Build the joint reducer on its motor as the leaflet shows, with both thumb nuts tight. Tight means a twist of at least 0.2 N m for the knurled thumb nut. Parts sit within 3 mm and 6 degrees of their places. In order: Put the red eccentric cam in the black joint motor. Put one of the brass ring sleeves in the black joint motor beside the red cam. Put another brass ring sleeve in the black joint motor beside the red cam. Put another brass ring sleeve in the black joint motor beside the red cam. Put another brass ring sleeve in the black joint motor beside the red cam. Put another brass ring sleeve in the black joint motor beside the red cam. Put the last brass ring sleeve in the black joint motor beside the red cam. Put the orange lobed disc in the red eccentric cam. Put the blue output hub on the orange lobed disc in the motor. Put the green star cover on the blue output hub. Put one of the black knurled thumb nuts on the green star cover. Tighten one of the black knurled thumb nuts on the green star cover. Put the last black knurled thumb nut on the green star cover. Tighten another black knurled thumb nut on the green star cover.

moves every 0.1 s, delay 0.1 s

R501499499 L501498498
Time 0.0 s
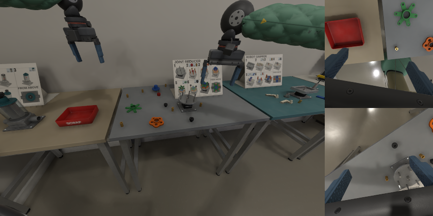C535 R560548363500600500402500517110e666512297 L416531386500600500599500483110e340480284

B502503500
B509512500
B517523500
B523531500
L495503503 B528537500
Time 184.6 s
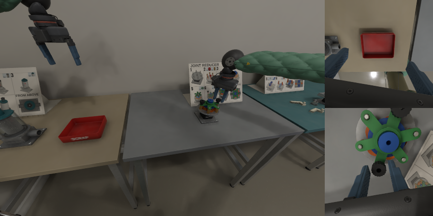C535 R582583386500600500421500561035e671526297 L396531373499600500600501494110e326497269

R501499498500447500500e498508506
R501499498500447500500
R501499499500458500500
R501499499500480500500
hold
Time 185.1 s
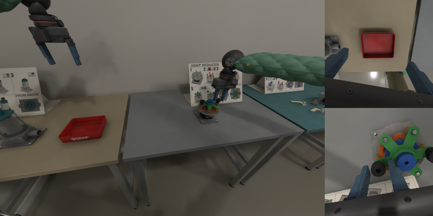C535 R582583386500600500402500478035e672530297 L396531373499600500600501494110e326497269

hold
R501499499500501500465
hold
hold
hold
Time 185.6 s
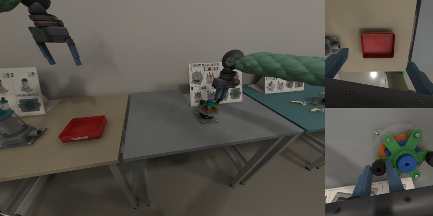C535 R582583386500600500403500477025e672530297 L396531373499600500600501494110e326497269

R500499498500503500500
R500499498500522500500e496496504
R500499498500542500500
R500499498500551500500e496493503
R500499498500553500500
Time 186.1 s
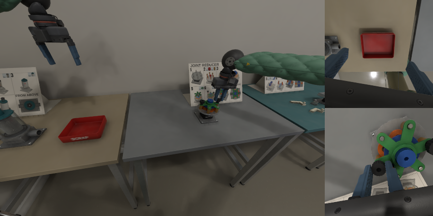C535 R582583386500600500402500520025e671527297 L396531373499600500600501494110e326497269

R500499498500552500500
R500499498500553500500e496493503
R500499498500553500500
R500499498500553500500e496493503
R500499498500553500500
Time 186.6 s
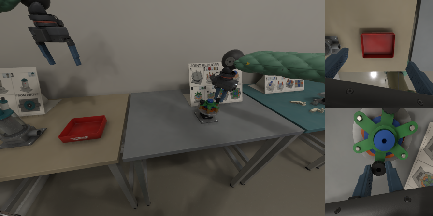C535 R582583386500600500464500593025e671523296 L396531373499600500600501494110e326497269

R500499498500552500500e495493504
R500499498501553500500
R500499498501553500500e495492503
R500499498500553500500
R500499498500553501500e495492503
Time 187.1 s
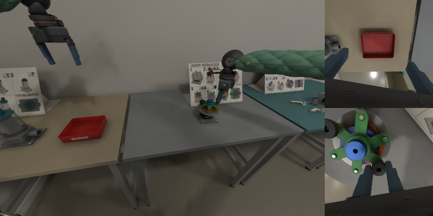C535 R582583386500600500559500580025e670518295 L396531373499600500600501494110e326497269

R500499499501552501500
R500499498500552500500
R500499498500553500500e494490503
R500499498500553500500
R500499498500552500500e494490503
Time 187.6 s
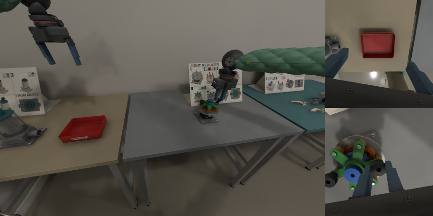C535 R582583386500600500600500493025e668513294 L396531373499600500600501494110e326497269

R500499498500552501500
R500499498500552501500e493490503
R500499498500552500500
R500499498500545500500
R500499498500538500500
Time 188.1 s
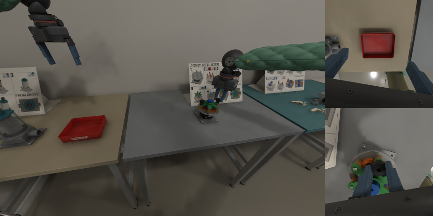C535 R582583386500600500550500413025e666507294 L396530373499600500600501494110e326496269

R500499498500531500500e494493504
R500499498501524500500
R500499498501514500500
R500499498500508501500
R500499498500506501500
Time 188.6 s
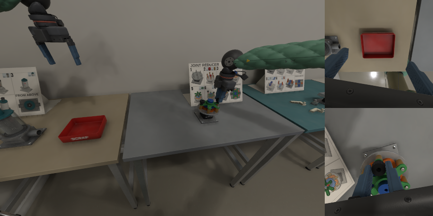C535 R582583386501600501508500400025e665504293 L396531373500600500600500494110e326496269

R500499498500505501500
R500499498500505500500
R500499498500505500500
hold
hold
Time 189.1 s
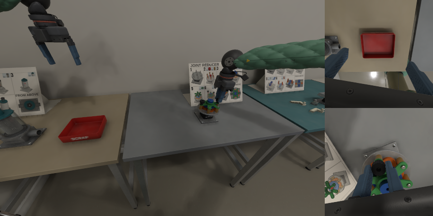C535 R582583386501600501502501400025e665504293 L396531373499600500600501494110e326496269

R501499499500500500500
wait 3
R501499499500500500510
R501499499500500500509
hold
hold
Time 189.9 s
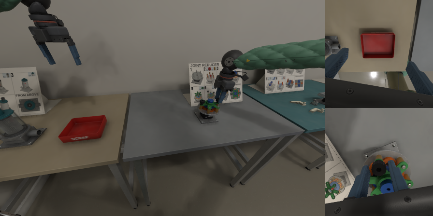C535 R582583387501600500502500400034e665504293 L396530373499600500600501494110e326496269

R501498498
R500494498
R500488498500501501500
R502478498
R504468497500500500526
R512462492
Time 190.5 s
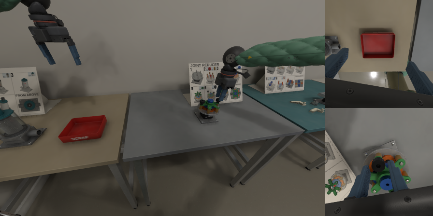C535 R582576386500600500501500400034e665501291 L396530373499600500600501494110e326496269

R523463487e508492481
R530468483
R533474481
R530481483
R524485487
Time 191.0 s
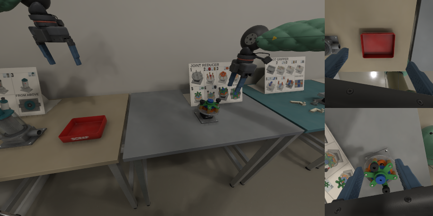C535 R596560379500600501501501400060e673500276 L396530373500600500600501494110e326496269

R516490491
R510493494
R505496496
R502498497
hold
